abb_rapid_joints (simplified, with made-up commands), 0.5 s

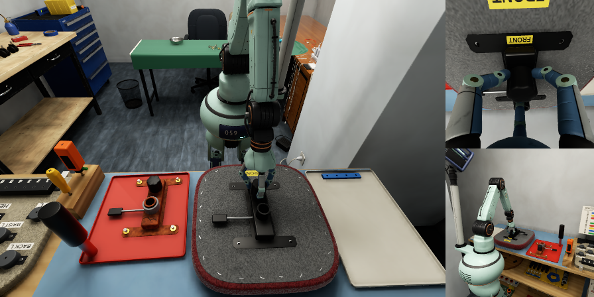R joints -6 26 123 0 13 -54, 457 48 124, 23 3 -97, 49 86 14, 42, tips 0 -26 145, 26 16 146, -26 16 147. Torso joints 312. Base. Camera 866 -80 679, -73 2 -68, 2 100 1
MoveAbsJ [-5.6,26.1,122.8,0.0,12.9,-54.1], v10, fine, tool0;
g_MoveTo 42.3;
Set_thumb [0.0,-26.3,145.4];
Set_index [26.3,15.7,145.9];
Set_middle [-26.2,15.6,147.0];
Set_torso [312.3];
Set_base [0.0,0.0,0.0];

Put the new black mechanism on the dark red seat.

MoveAbsJ [-5.7,24.5,123.5,0.0,12.9,-54.0], v20, fine, tool0;
g_MoveTo 27.1;
Set_thumb [0.0,-5.2,136.3];
Set_index [-7.5,0.6,127.0];
Set_middle [10.0,-1.4,123.0];
Set_base [0.0,-0.1,0.0];
